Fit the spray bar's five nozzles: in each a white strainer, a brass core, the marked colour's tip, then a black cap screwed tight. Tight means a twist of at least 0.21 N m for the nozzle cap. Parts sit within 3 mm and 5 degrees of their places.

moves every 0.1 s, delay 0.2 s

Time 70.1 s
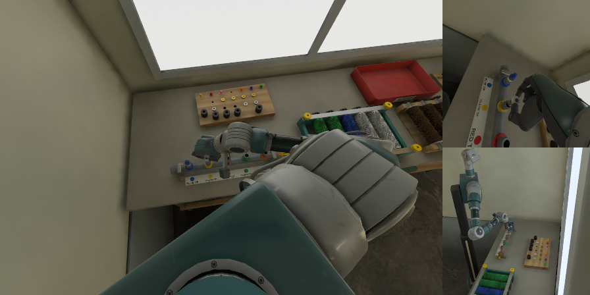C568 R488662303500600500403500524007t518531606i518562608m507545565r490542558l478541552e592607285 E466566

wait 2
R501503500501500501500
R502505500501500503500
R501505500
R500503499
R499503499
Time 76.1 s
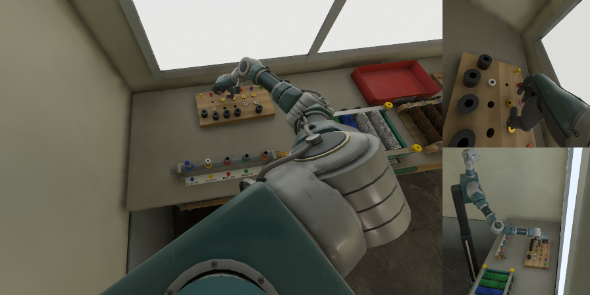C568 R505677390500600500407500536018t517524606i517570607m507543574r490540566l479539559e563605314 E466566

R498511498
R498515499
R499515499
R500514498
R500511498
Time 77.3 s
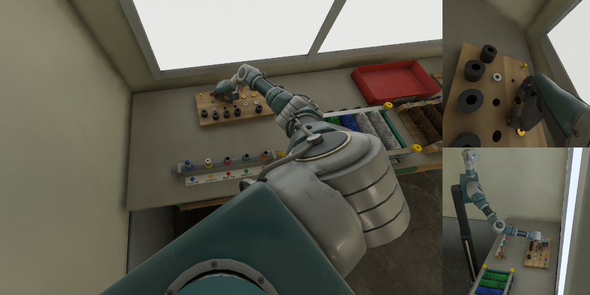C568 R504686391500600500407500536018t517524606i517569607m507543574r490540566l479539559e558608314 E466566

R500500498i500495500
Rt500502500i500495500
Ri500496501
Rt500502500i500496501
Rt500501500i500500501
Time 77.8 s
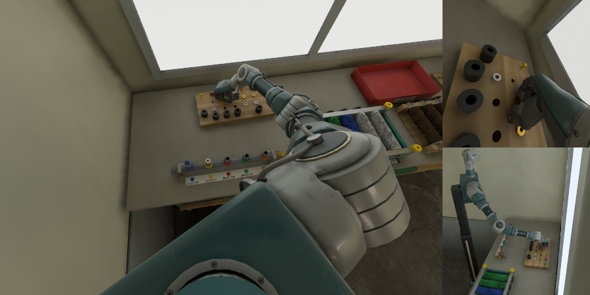C568 R504686391500600500407500536009t517529607i518562608m507543574r490540566l479539559e557608314 E466566

Rt500501499i500498499r500500499l500500499
Rt501502498i501497498m500500497r500500497l500500497
R500499498
R500492498t501503499i501496499m500500497r500500497
R500483498t500502500i500497500m500500497r500500497l501501498
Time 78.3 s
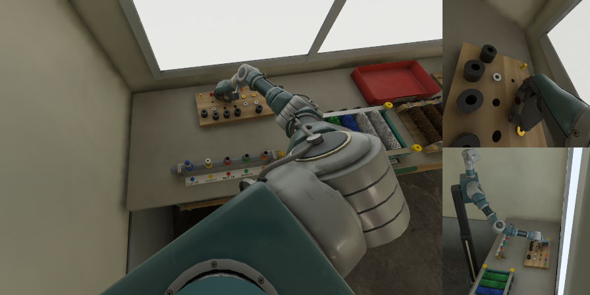C568 R504686391500600500407500536007t518530606i518561607m507543571r490540564l479539557e557608314 E466566

R500471498t500501500m500500497
R499464496r500501498l500501498
R498458489500499500500
R496457479500498500500t499501499
R493466464500497500500
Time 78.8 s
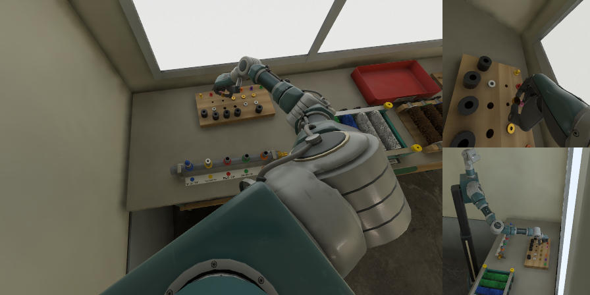C568 R504671389500600500406500535007t518531606i518561608m507543568r490541560l479540554e567604313 E466566

R491479453500496500500
R490489447500495500500i501497498
R490493445500495501500i501496498r499501499
R489494445499495501500t500502499m500501499e523489488
R490495445499495500500m500501498r500501498l500500499
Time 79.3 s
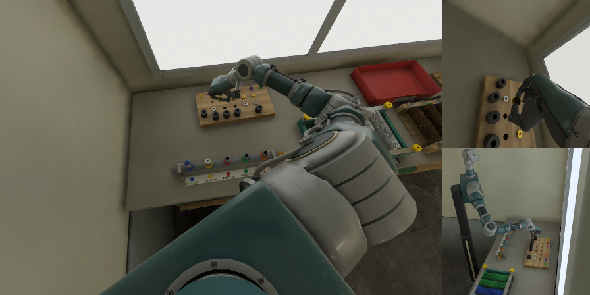C568 R499660363500600501404500528007t517531606i518561608m507543568r490541560l478540554e583599306 E466566

R490495445499496500500r500501498
R489495445500496500500m500500498l500501498
R490494446500495500500
R490494445499495500500
R490495445499495500500
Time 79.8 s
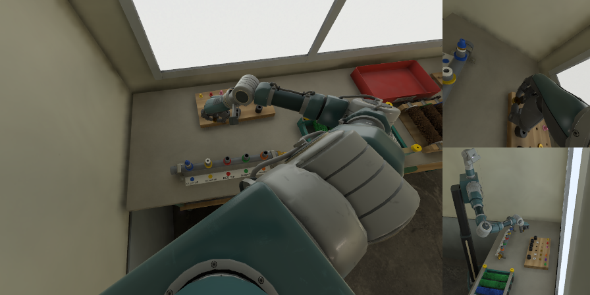C568 R494657334500600501402500520007t518531606i518561608m507544565r490542558l478541552e592594301 E466566

R490495445500495500500
R490497446500495500500t500501499
R491502448500496500500
R493513461499497500500i500497498m500500501r500500501l501499501
R496522476499498500500t499500499m500500502
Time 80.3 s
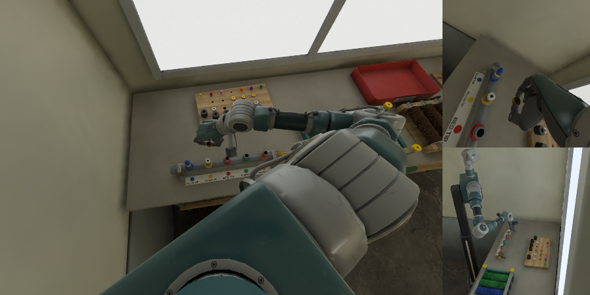C568 R489657307500600500401500512007t518531606i518561608m507544565r490542558l478541552e594598294 E466566

R498524489r500499502l501499502
R499518496m500500502
R500510499
hold
hold
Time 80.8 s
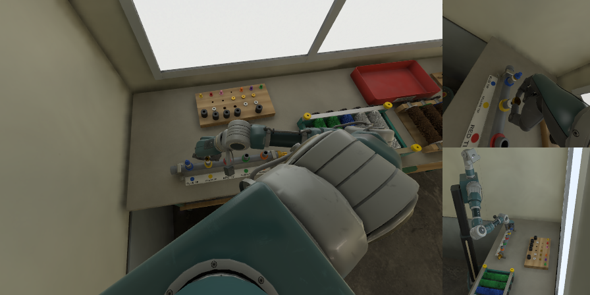C568 R488666303500600500401500511008t517530606i518561607m507544568r490541560l479540554e593604289 E466566

hold
R499502499502500499500
R499504499503500499500
R499505498502500499500
R499504498
R499504499
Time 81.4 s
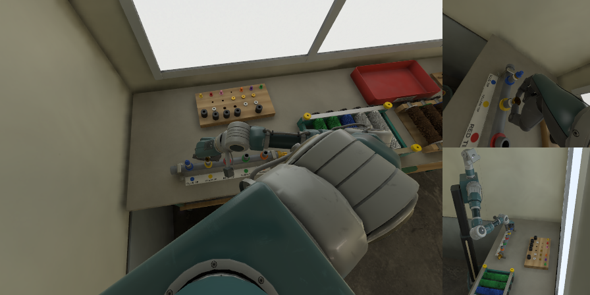C568 R488667303501600502401501511008t517530606i518561607m507544568r490541560l479540554e592605288 E466566

R500503499
R500502499
hold
hold
hold
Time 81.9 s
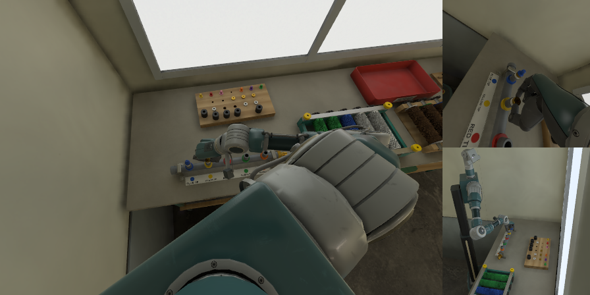C568 R488669303501600502401501511008t517530606i518561607m507544568r490541560l479540554e592606288 E466566

hold
hold
R499501499
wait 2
R500500499
hold
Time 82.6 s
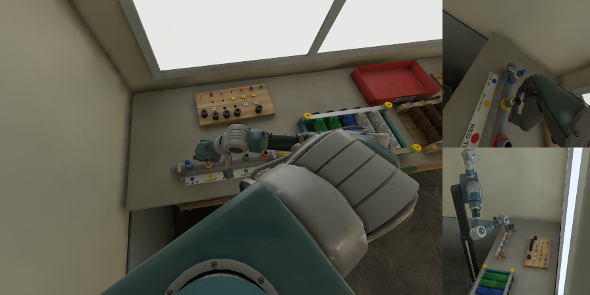C568 R488669303501600502401501511008t517530606i518561607m507544568r490541560l479540554e592606288 E466566

hold
Rt500501500i500498499
R500500499500501500500t500501500i500499500
Rt500499500i500501500
Rt500498500i500501500
Rt500497501i500502500
Rt500497501i500503500
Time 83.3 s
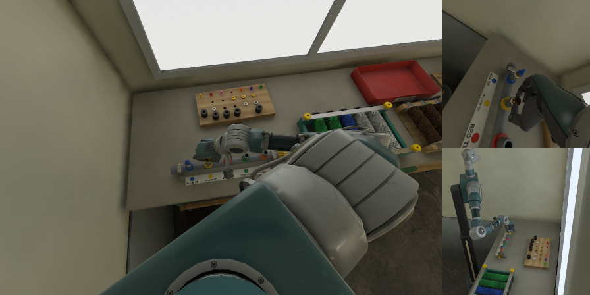C568 R488669303501600502401501512010t517529606i518563607m507544568r490541560l479540554e592606288 E466566

Rt499494501i499507500m500500501r500500501l500500501
R499498499t500496499m500500503r500499503l500499502
R499491498m500499505r500498503l500499504
R499484499501499500500r500499503
R499476504501500500500m500500503r500500502
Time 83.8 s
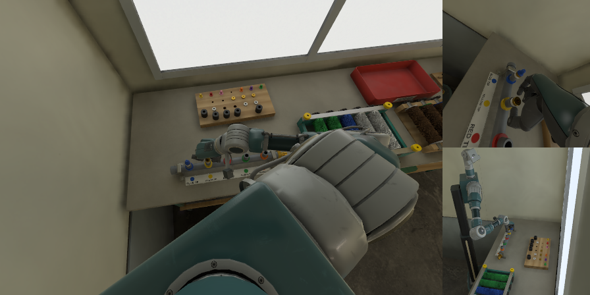C568 R488668303501600502401501512018t517524606i517569607m507544571r490540562l478539556e592605288 E466566

R498472511500502500500r500500502l500500502
R495479527499505500500r500500502
R493491542499508500500
R492499550500510500500
R493503551500511500500m500500501l501500500
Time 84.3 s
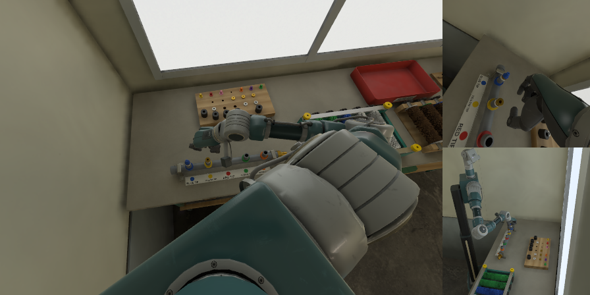C568 R487658317501600502402501520018t517524606i517570607m507544574r490540566l478539560e590602295 E466566

R493504550500511501500e483510508
R493504550500511501500
R493504550500510500500
R493505550500510500500
R493505550501510500500
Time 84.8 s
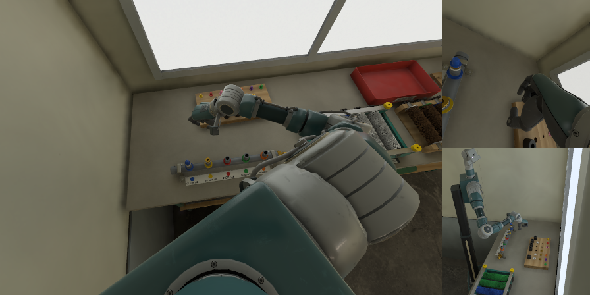C568 R483660342501600501407501537018t517524606i517570607m507544574r490540566l479539560e580607300 E466566

R494504550501511501500
R494504550501511501500
R493504549500510500500
R493504549500510500500
R493505550501511500500
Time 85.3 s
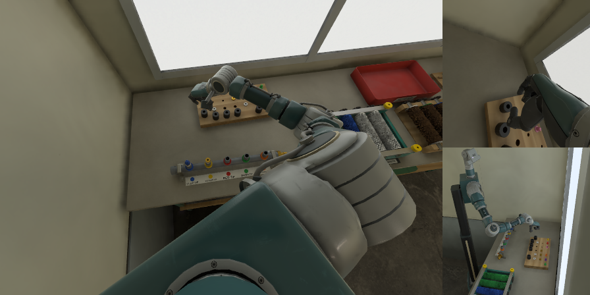C568 R480663370501600500415501553018t517524606i517570607m507544574r490540566l479539560e566610308 E466566

R494508549501511500500
R494513545501509500500
R496521534501507501500
R497526522501505500500
R499524510501503500500
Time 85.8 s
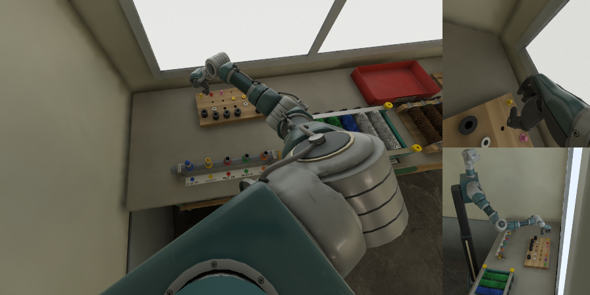C568 R477671395500600499426501568018t517524606i517570607m507544574r490540566l479539560e548610315 E466566

R500517502
R501509499
hold
hold
hold
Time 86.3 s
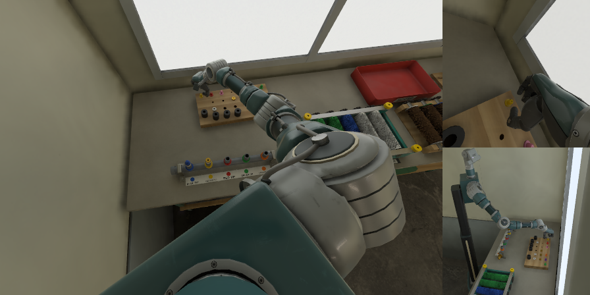C568 R477677397500600500427500569018t517524606i517570607m507544574r490540566l479539560e542610316 E466566

hold
hold
R500498497
hold
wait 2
R499504499t500503500i500498500
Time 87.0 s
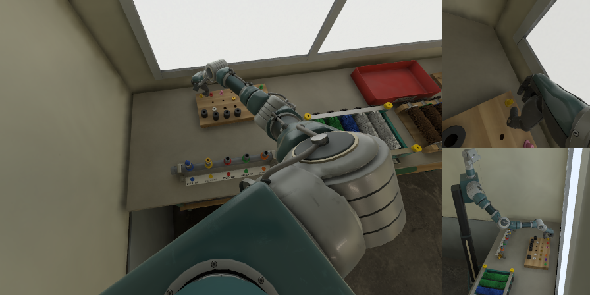C568 R477677397500600500427500569018t517524606i517570607m507544574r490540566l479539560e542610316 E466566

R498509499t500501500i500499500
R498512498t500504499i500496499m500500497r500501498l500500498
R499512498t500501500i500500501m499500500r500500501l499500500
R499511498t500501500i500498500m500500499r500501500l500500499
R499508498t500500501m500500502r500500501l500500501
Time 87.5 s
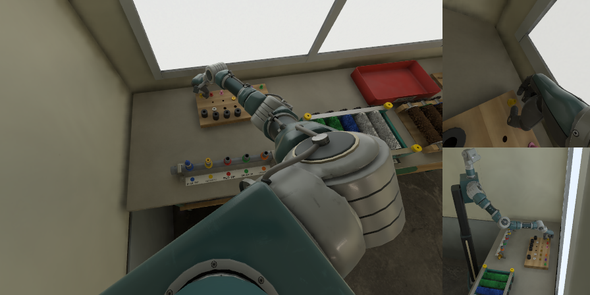C568 R476683397500600500427500569014t517527606i517567608m506544573r490540565l478539559e539611316 E466566

R500504499i500498499m500500501
Rt501503499i501496499m500500498r500500498l501500499
Rt500501500i500500501m499500500r500500501l501500500
Ri500501501m500500501r500500501
Rt500501501i500498501l500500501
Rt500504500i500495500
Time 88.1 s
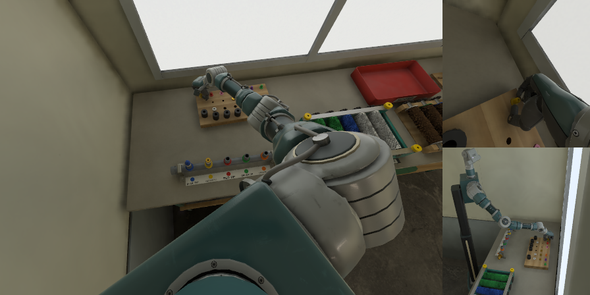C568 R476685397500600500427500569012t517528606i518566608m506544574r490540566l479539559e537611316 E466566

R500498498t500505500
Ri500495500
Ri501495500
Rt500502500i501495500
Rt500502500i501494500
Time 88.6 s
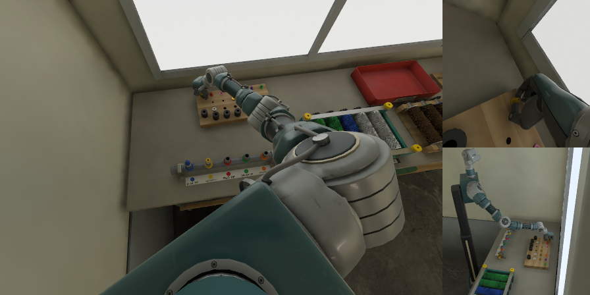C568 R476684397500600500427500569004t517533607i518559608m506543574r490540566l479539560e537611316 E466566

Rt500499499i500499499
Rt500501498i500497497m500500498r500500498l500500499
Rt501503498m500500497r500500497l500500497
R500498498t501504498i501496498m500500497l501500497
R500491498t501503499m500500497r500500497
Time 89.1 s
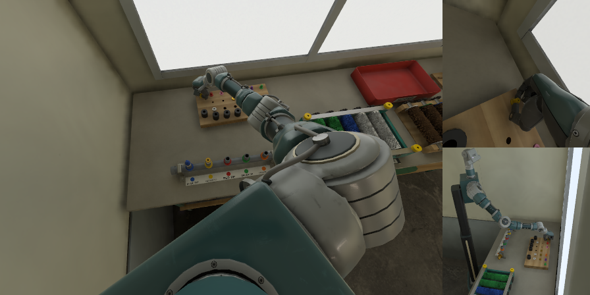C568 R476684397500600500427500569002t517533606i519556607m506544573r490540565l479539558e537611316 E466566

R500482498m500500497r500500497l501501498
R500472497m500500497l500500498
R500464494m500500497r500500497l500500498
R502459484500497500500t500502499m500500497r500500497l500500498
R503460472500494500500
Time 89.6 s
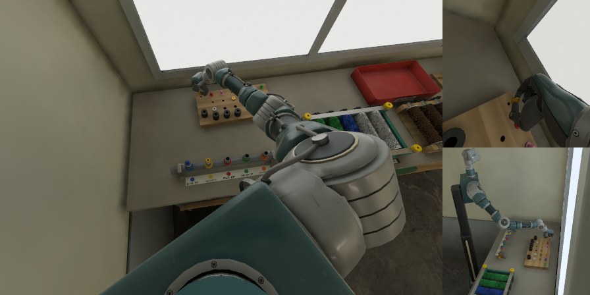C568 R476672396500600500427500569001t518534606i519557608m506544568r490540560l479539554e544610316 E466566

R505471459500492500500m500500497r499501498l500501499
R506484450500490500500
R507492445499489500500
R507494444499489500500m500501499r500502499l500501499
R507495444499489500500
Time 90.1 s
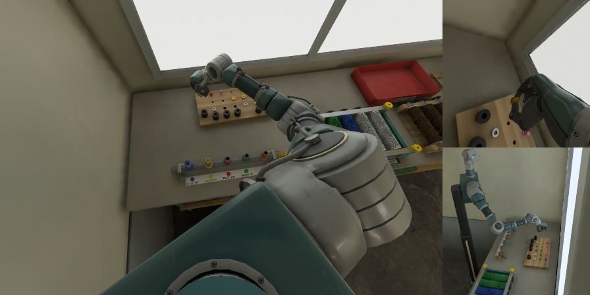C568 R479660373500600501417500556001t518534606i519557608m506544564r490541558l478540553e563611309 E466566

R506495444499489500500
R506495444500489500500
R507495444500488500500
R507495443499488500500
R507495444499489500500
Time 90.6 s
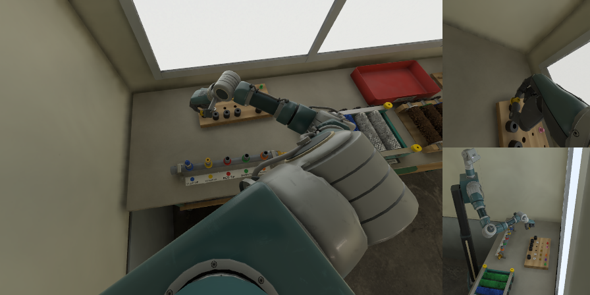C568 R483657344500600501407499538002t518534606i519557608m506545564r490543557l478541552e579608301 E466566

R506495444499489499500
R506495445499489499500
R507496445500489500500
R507498446500489500500
R506507454499491500500
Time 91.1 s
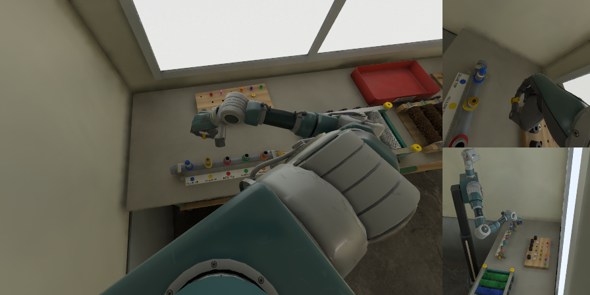C568 R487655315500600501402500519002t518534606i519557608m506545564r490543557l478541552e590603295 E466566

R504516466499493500500
R502520481
R500517493
R499510499
hold
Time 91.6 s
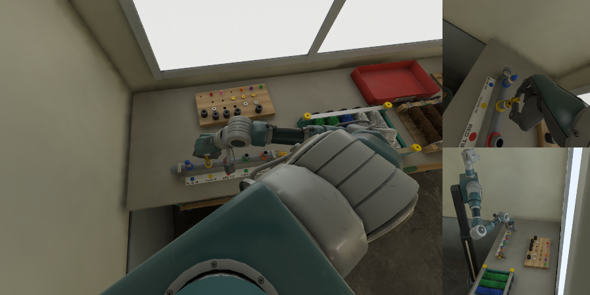C568 R488662303500600500401500511002t518534606i519557608m506545564r490543557l478541552e593603290 E466566

R499500499
hold
hold
R500502499501500503500
R500503500501500505500
R501503500
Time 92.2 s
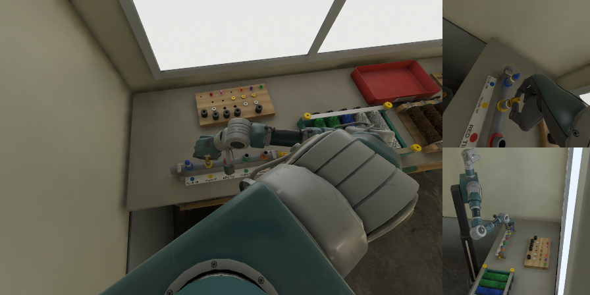C568 R488663303498600500401498511002t518534606i519557608m506545564r490543557l478541552e593603289 E466566

R500502500
R499502499
R499502499
R499503499
R500503499
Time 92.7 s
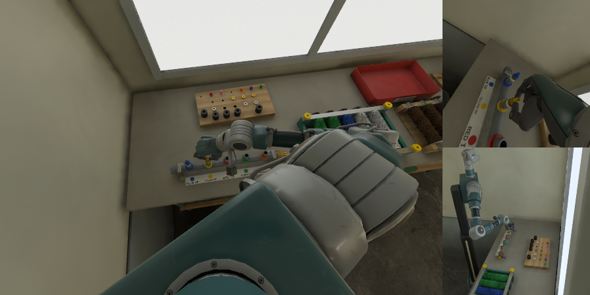C568 R488665304495600501401495511002t518534606i519557608m506545564r490543557l478541552e594603288 E466566

hold
hold
hold
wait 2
R499500499
hold
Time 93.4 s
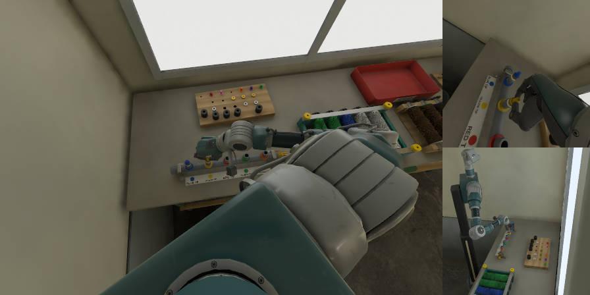C568 R488665304495600501401495511002t518534606i519557608m506545564r490543557l478541552e594603288 E466566

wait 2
Rt500501499i500498499
R499500499500501500500t500499500i500499500
Ri500501500
Rt500498500i500502500
Rt500498500i500503500
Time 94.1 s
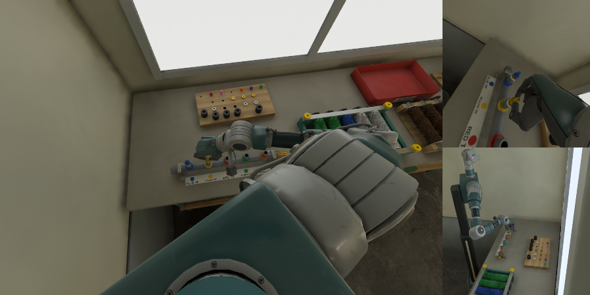C568 R488666304495600501401495512002t518534606i519557608m506545564r490543557l478541552e594603288 E466566

Rt500497500i500503500
Rt499492501i499509500m500499504r500500502l500500502
R500498498t499492501i498510500m500499507
R500492498m500499507r500497504l501497504
R500485501500499500500t500498500m500500506r500499504l501498504
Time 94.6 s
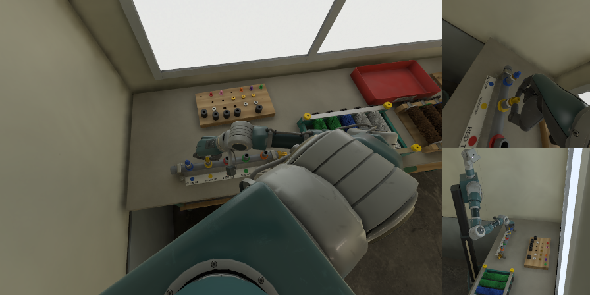C568 R488665304495600501401495512014t517526607i518566608m506544567r490543559l478541553e594603288 E466566

R500481511l500500503
R500480522r500500502l500501503
R501488535m500500501r500500502l500500502
R502497545500500499500r500500502l501499502
R503502550r500500502
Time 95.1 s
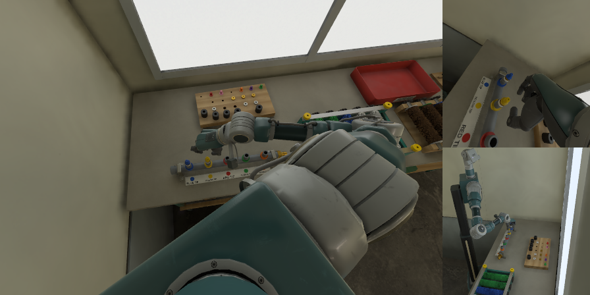C568 R489657313495600500401495511018t517524607i517570608m506544573r490541563l478540558e594597295 E466566

R503504550500500499500
R503504550r500499501
R503504550500500499500
R503504549
R503505549501500499500
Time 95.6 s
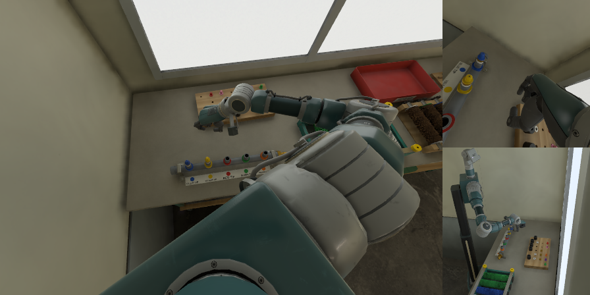C568 R491659338497600500401497510018t517524607i517570608m506544574r490540566l479539560e588596304 E466566

R503504549501500498500
R503505549
R503511546
R503519541500501499500
R502526529
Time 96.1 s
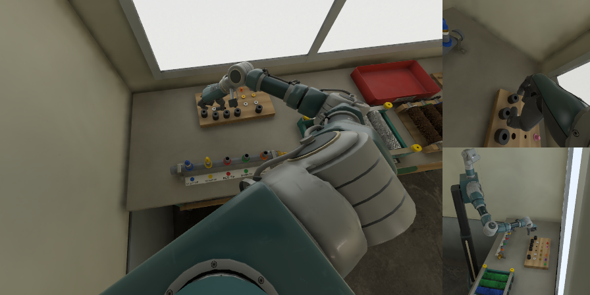C568 R493663367499600500401499510018t517524607i517570608m506544574r490540566l479539560e575601311 E466566

R501530516
R501526506
R501517501
R501508499
hold
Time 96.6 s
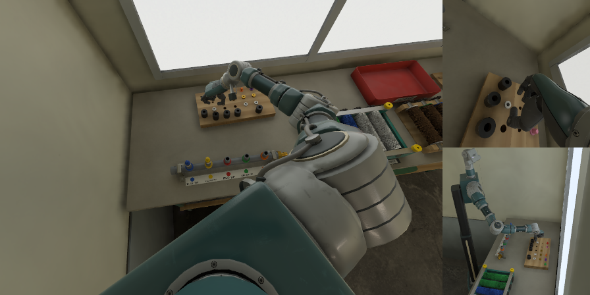C568 R493676376500600499401500511018t517524607i517570608m506544574r490540566l479539560e564606313 E466566

hold
hold
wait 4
R499504498
R499510498
R499515499
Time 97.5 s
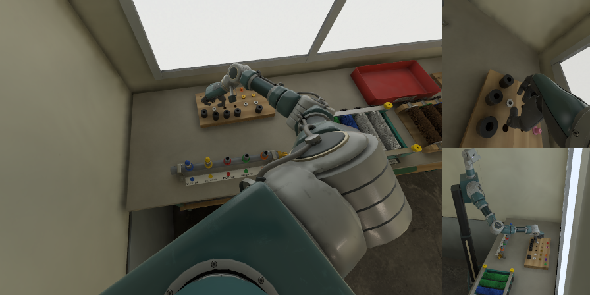C568 R493678376500600500401500511018t517524607i517570608m506544574r490540566l479539560e564607313 E466566

R499515499
R499513499
R500511499
R500506498
R500501498
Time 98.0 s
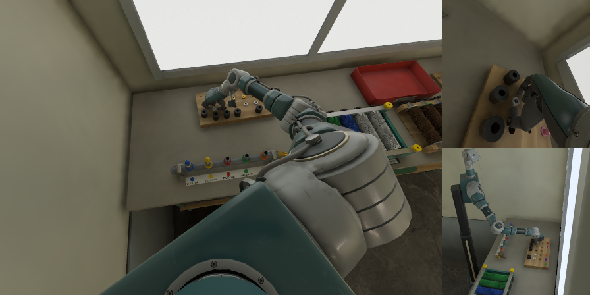C568 R493686376499600500401499511018t517524607i517569607m506544574r490540566l479539560e559609312 E466566

Ri500501500
hold
Rt500503500i500497500
Rt500505500i500496501
hold
R500500499i500495501
Rt500502500i500495500
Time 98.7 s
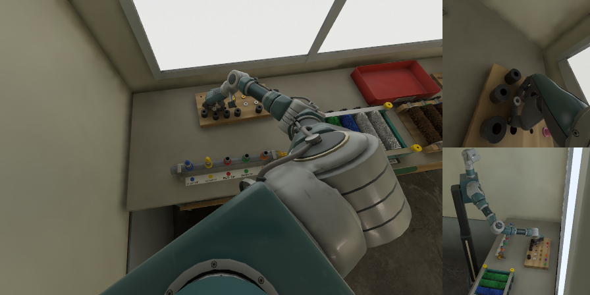C568 R493686376500600500401500511013t517528607i517567608m506544574r490540566l479539560e559609312 E466566

Ri500495500
Rt500502500i500495500
Rt500503500i500495500
Rt500500499i500499499
Rt500502498i500498498m500500498r500501498l500500498
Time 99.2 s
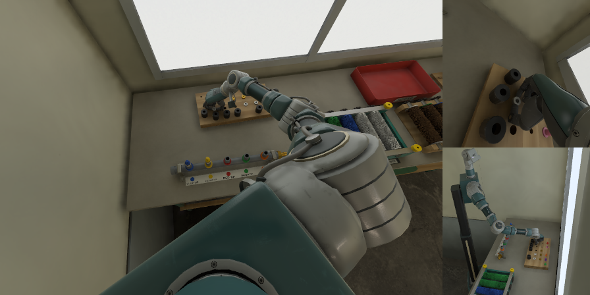C568 R493686377499600500401500511007t517530607i518561608m506544574r490540566l479539560e559609312 E466566

R501499498m500500497r500500497
R500492498t501504499i501496499m500500497l501500497
R500484498m500500497r500500497
R499474499m500500497r500500497l501501497
R499467498m500500497
